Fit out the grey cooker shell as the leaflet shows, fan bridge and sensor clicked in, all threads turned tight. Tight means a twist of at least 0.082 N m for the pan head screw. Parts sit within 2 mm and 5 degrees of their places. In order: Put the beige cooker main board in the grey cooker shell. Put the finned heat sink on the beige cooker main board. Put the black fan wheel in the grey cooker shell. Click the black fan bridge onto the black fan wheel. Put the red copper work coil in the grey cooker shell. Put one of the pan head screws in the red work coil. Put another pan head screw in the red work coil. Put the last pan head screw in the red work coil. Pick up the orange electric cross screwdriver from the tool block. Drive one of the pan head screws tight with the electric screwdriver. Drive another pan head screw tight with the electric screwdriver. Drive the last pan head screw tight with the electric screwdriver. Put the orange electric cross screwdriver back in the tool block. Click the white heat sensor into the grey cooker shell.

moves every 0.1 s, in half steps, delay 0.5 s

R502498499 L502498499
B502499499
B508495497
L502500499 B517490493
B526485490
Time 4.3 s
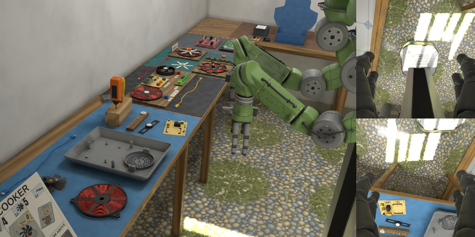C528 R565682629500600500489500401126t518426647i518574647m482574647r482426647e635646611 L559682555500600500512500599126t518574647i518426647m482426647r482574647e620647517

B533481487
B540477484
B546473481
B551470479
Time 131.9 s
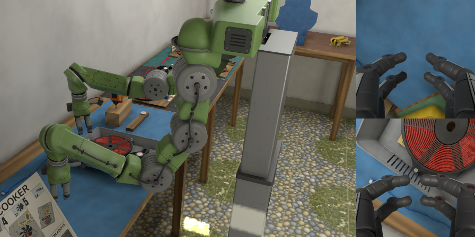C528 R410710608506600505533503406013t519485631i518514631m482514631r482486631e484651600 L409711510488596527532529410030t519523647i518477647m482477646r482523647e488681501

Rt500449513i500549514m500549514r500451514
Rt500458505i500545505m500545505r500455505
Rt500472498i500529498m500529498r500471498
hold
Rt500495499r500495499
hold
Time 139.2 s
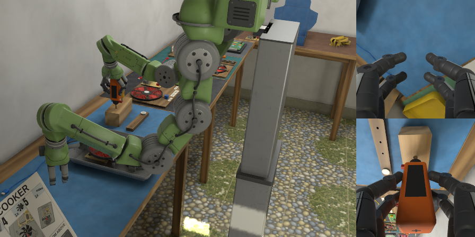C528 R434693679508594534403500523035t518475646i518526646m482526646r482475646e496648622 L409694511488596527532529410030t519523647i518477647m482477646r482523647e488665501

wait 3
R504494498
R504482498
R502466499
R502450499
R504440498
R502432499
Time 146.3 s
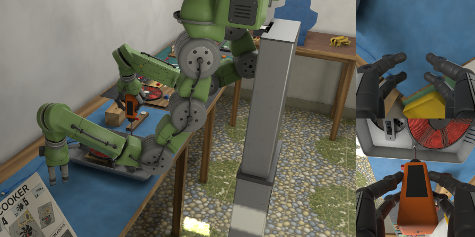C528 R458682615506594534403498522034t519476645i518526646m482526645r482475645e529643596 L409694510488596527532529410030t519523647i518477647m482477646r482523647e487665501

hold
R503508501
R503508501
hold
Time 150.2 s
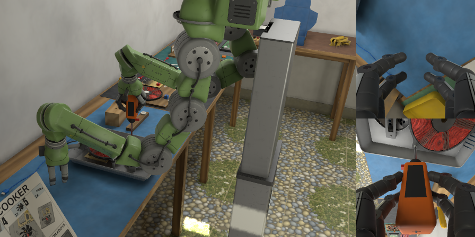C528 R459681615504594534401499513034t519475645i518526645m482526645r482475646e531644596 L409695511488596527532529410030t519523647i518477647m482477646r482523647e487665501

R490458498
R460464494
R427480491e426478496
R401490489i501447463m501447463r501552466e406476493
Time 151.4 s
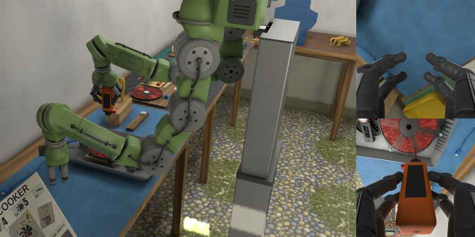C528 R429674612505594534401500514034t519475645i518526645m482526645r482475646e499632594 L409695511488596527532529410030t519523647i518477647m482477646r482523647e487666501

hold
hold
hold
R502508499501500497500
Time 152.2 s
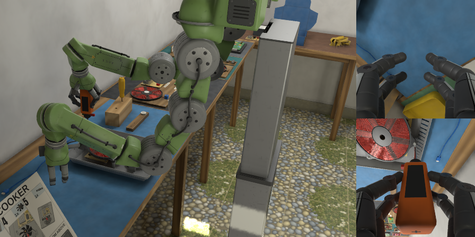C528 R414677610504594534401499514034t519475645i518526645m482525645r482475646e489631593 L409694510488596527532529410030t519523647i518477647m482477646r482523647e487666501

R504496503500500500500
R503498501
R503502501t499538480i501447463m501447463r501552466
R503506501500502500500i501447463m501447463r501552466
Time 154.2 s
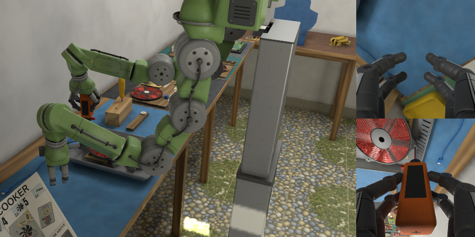C528 R414681609505594535401500514034t518475645i518525645m482526645r482475645e487632593 L410694510488596527532529410030t519523647i518477647m482477646r482523647e487666501

R505510502
hold
hold
hold
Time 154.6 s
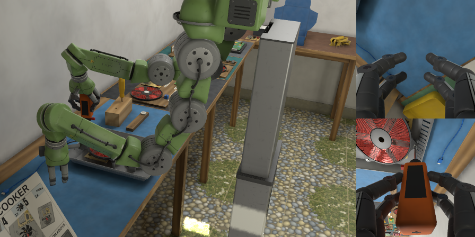C528 R414681609505594535401500514034t517475645i518525645m482526645r482475645e487632593 L410694510488596527532529410030t519523647i518477647m482477646r482523647e487666501

R506510503
hold
hold
R504510503
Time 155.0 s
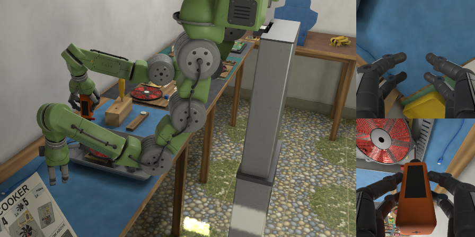C528 R414681609505594535401500514034t517475645i518525645m482526645r482475645e487632593 L410694510488596527532529410030t519523647i518477647m482477646r482523647e487666501

hold
hold
R505510502
hold
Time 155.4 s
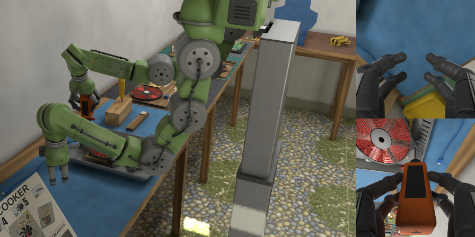C528 R414681609505594535401500514034t517475645i518525645m482526645r482475645e488633593 L409694510488596527532529410030t519523647i518477647m482477646r482523647e487666501

hold
R506510503
hold
hold
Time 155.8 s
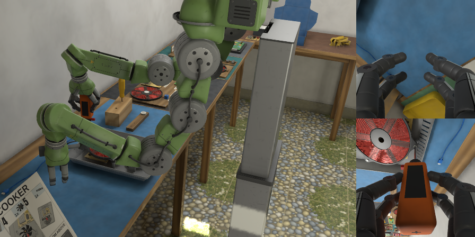C528 R414682609505594535401500514034t517475645i518525645m482526645r482475645e487633593 L409694510488596527532529410030t519523647i518477647m482477646r482523647e487666501

R504510503
hold
hold
hold
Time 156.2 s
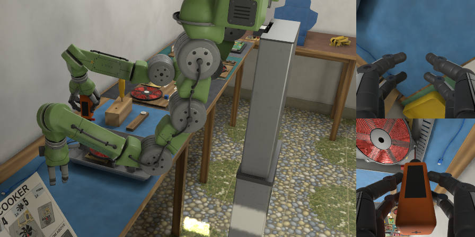C528 R414682609505594535401500514034t517475645i518525645m482526645r482475645e488633593 L410694510488596527532529410030t519523647i518477647m482477646r482523647e487666501

hold
hold
R506510503
hold
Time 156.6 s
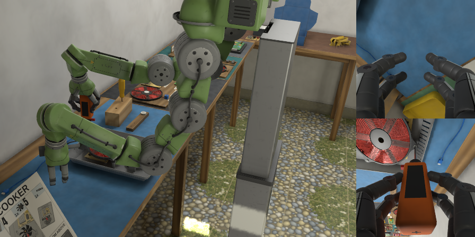C528 R414682609505594535401500514034t517475645i518525645m482526645r482475645e487633593 L409694510488596527532529410030t519523647i518477647m482477646r482523647e487666501

hold
hold
hold
R505510502
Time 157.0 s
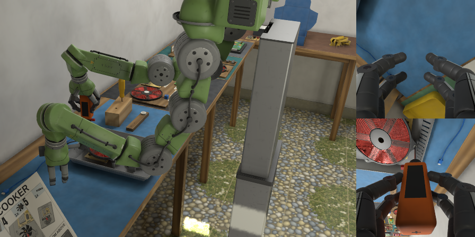C528 R414682610505594535401500514034t517475645i518525645m482526645r482475645e487633593 L409694510488596527532529410030t519523647i518477647m482477646r482523647e487666501

hold
hold
hold
R504510503
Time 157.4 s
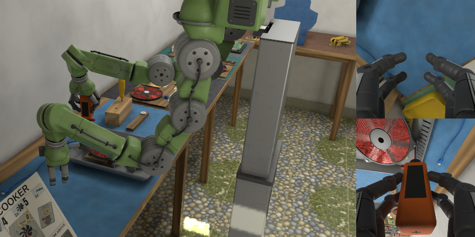C528 R414682610505594535401500514034t517475645i518525645m482526645r482475646e488633593 L409694510488596527532529410030t519523647i518477647m482477646r482523647e487666501

hold
hold
hold
hold
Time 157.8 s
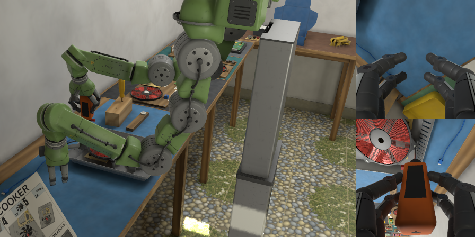C528 R414683609505594535401500514034t517475645i518525645m482526645r482475646e488633593 L409694510488596527532529410030t519523647i518477647m482477646r482523647e487666501

hold
hold
hold
hold
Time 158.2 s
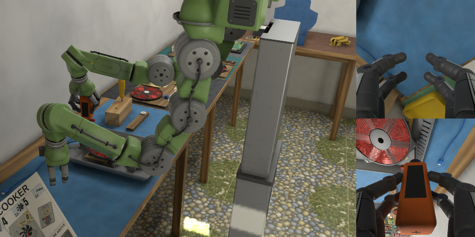C528 R414683609505594535401500514034t517475645i518525645m482526645r482475645e487633593 L409694510488596527532529410030t519523647i518477647m482477646r482523647e487666501

hold
hold
Rt502540480i499449465r499552466
hold
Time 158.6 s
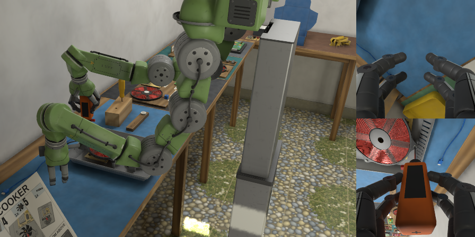C528 R414683610505594535401501513034t517474645i518525645m482526645r482475645e487633593 L409694510488596527532529410030t519523647i518477647m482477646r482523647e487666501

hold
R505506502498494501500
R507504501498484501500
R505500502501488502500
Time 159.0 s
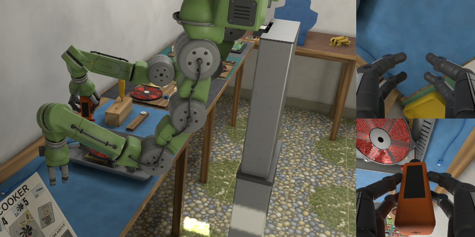C528 R414683610505594535401501512034t518474646i518525645m482526645r482475646e487633593 L410694510488596527532529410030t519523647i518477647m482477646r482523647e487666501

R505496502
R504484503i499448465m499448463r499553465
R503474501
R503478501
hold
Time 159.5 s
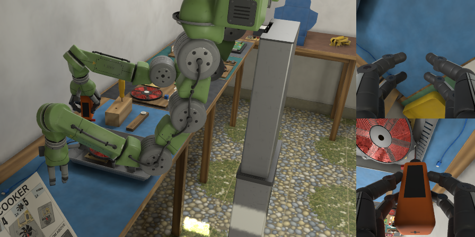C528 R414683610502594535400501504034t519474645i518525645m482525645r482475646e490635593 L409694510488596527532529410030t519523647i518477647m482477646r482523647e487666501

hold
hold
R504476498
R510458493
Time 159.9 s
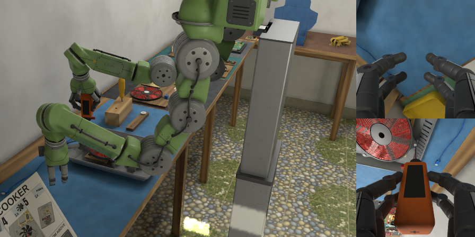C528 R414680610502594535400500505034t519474645i518525645m482525645r482474646e490633593 L409695510488596527532529410030t519523647i518477647m482477646r482523647e487666501

R532464470500496500500
R556484443499490498500e546502480
R572492426500488500500e562506476 Le500496500
R580494420500488500500
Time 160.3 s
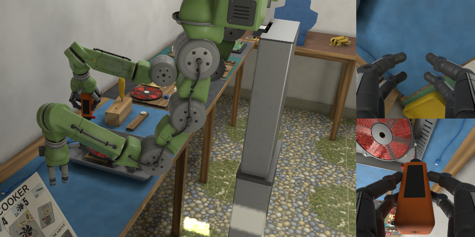C528 R415678610502594535400500504034t519474645i518525645m482525645r482474646e490633593 L409694510488596527532529410030t519523647i518477647m482477646r482523647e487666501

R581498417499488498500
R575498420499488498500
R566500429499490498500e553492485 Le498502501
R556502443499492498500e543490491
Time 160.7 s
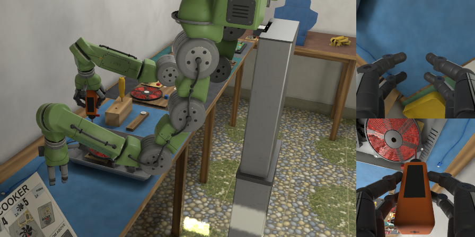C528 R424673599499594535400500498034t519474645i518525645m482525645r482474646e499632589 L409694510488596527532529410030t519523647i518477647m482477646r482523647e488665501

R538512464e525502496
R518522483500498500500e510514497
R507518496e502510499
hold
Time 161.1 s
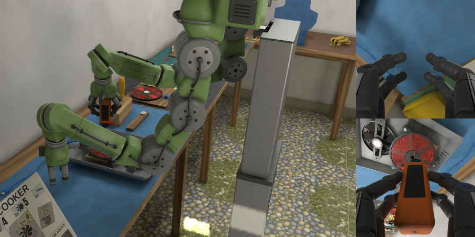C528 R440673582496594535401500490034t519474645i518525645m482525645r482474646e513633585 L409694510488596527532529410030t519523647i518477647m482477646r482523647e487665501

R503498501
hold
hold
hold
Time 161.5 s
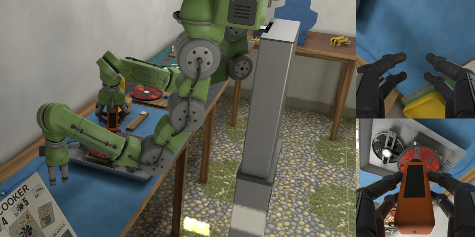C528 R444677577496594535401500487034t519474645i518525645m482525645r482474646e517635584 L409694510488596527532529410030t519523647i518477647m482477646r482523647e487666501

Rr500553463
R504498503
hold
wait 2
R502506499501500497500
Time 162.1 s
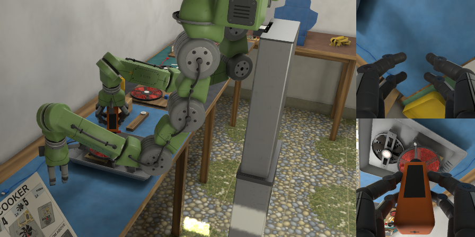C528 R444677577496594535401500487034t519474645i518525645m482525645r482474646e517635584 L409694510488596527532529410030t519523647i518477647m482477646r482523647e487666501

R502512499
R502510499501500497500
hold
hold
hold
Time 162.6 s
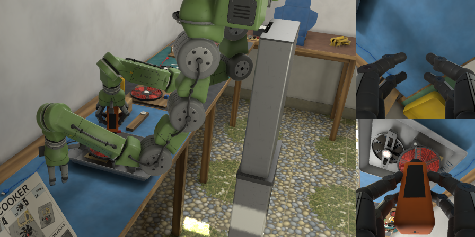C528 R444678577496594535401501487034t519474645i518525645m482525645r482474646e516635584 L409694510488596527532529410030t519523647i518477647m482477646r482523647e487666501

R503496501499500503500
hold
hold
R503500501
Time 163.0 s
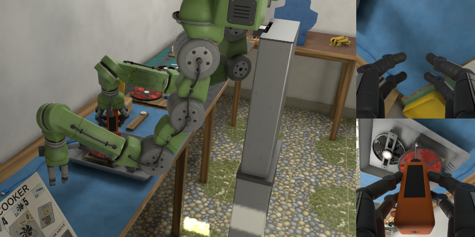C528 R444679577498594535401503487034t519474645i518525645m482525645r482474646e516636584 L409695510488596527532529410030t519523647i518477647m482477646r482523647e487666501

R503504501
R503506501
R503504501
R503502501
hold
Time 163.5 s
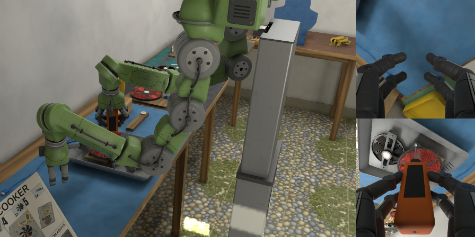C528 R444679577497594535401501487034t519474645i518525645m482525645r482474646e516636584 L409694510488596527532529410030t519523647i518477647m482477646r482523647e487666501

hold
hold
R504504503
R504506503
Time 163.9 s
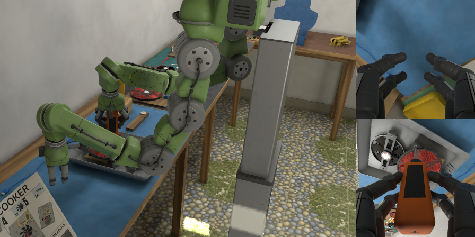C528 R444681577497594535401502487034t519474645i518525645m482525645r482474646e516637584 L409694510488596527532529410030t519523647i518477647m482477646r482523647e487666501

R504508503
R504510503
hold
hold
hold
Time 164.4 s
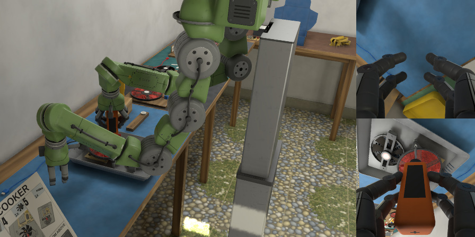C528 R444681577497594535401501487034t519474645i518525645m482525645r482474646e516637584 L409694510488596527532529410030t519523647i518477647m482477646r482523647e487666501

R504510503
R504510503
hold
Ri500448466m500448464
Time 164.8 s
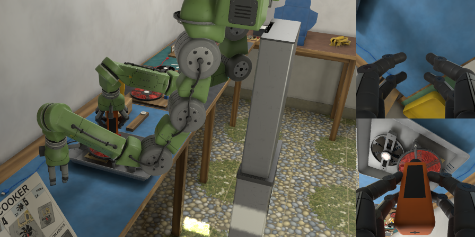C528 R444681577497594535401501487034t519474645i518525645m482525645r482474646e516637584 L410694510488596527532529410030t519523647i518477647m482477646r482523647e487666501

R504510503
hold
hold
hold
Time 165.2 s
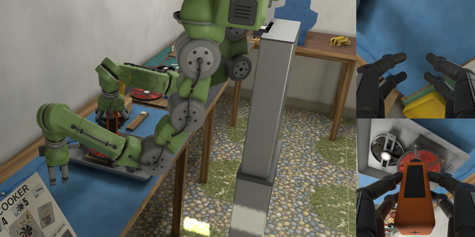C528 R444681577497594535401501487034t519474645i518525645m482525645r482474646e516637584 L410694510488596527532529410030t519523647i518477647m482477646r482523647e487666501

hold
hold
R504508503
hold
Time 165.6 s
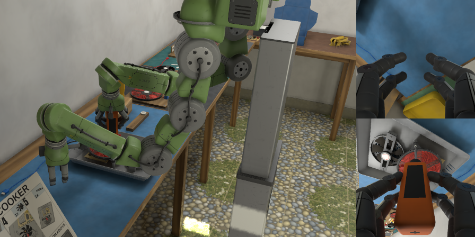C528 R444682577497594535401501487034t519474645i518525645m482525645r482474646e516638584 L409694510488596527532529410030t519523647i518477647m482477646r482523647e487666501

R504508503
hold
R504508503
hold
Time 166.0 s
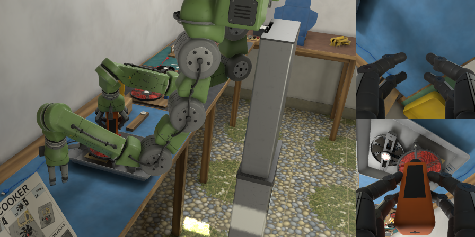C528 R444682577497594535401501487034t519474645i518525645m482525645r482474646e516638584 L409694510488596527532529410030t519523647i518477647m482477646r482523647e487666501

R504508503
hold
R504508503
hold
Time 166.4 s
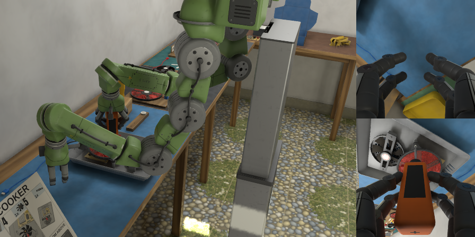C528 R444682577497594535401501487034t519474645i518525645m482525645r482474646e516638584 L409694510488596527532529410030t519523647i518477647m482477646r482523647e487666501

R504508503
hold
R504508503
hold
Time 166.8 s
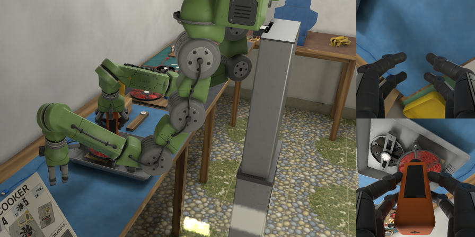C528 R444682577497594535401501487034t519474645i518525645m482525645r482474646e516638584 L409694510488596527532529410030t519523647i518477647m482477646r482523647e487666501

R504508503
hold
R504508503
hold
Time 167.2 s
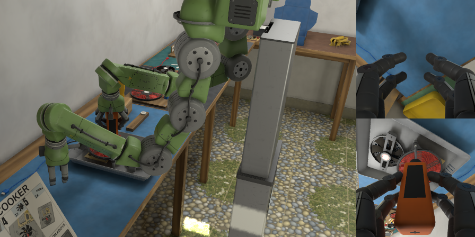C528 R444682577497594535401501487034t519474645i518525645m482525645r482474646e516638584 L409694510488596527532529410030t519523647i518477647m482477646r482523647e487666501

R504508503
hold
R504508503
hold
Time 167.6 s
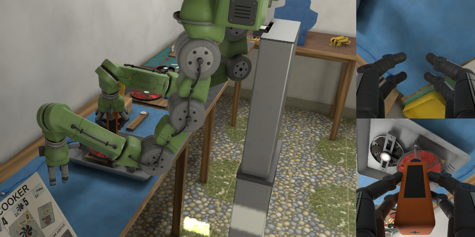C528 R444683577497594535401501487034t519474645i518525645m482525645r482474646e516638584 L409694510488596527532529410030t519523647i518477647m482477646r482523647e487666501

R504508503
hold
Rt499540479i501449467m501448464r501553462
hold
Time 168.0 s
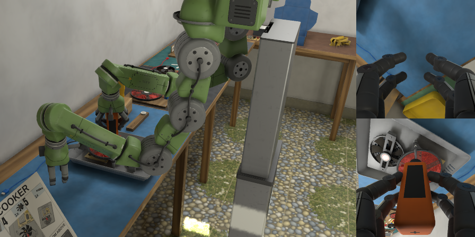C528 R444683577497594535401501487034t519474645i518525645m482525645r482475646e516638584 L409694510488596527532529410030t519523647i518477647m482477646r482523647e487666501

hold
R504508503
hold
hold
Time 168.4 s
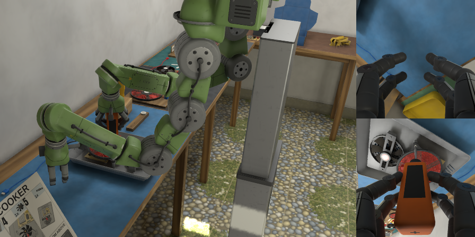C528 R444683577497594535401502486034t518474645i518525645m482525645r482475646e516638584 L410694510488596527532529410030t519523647i518477647m482477646r482523647e487666501

hold
hold
R504508503500492500500
R504506503500484500500
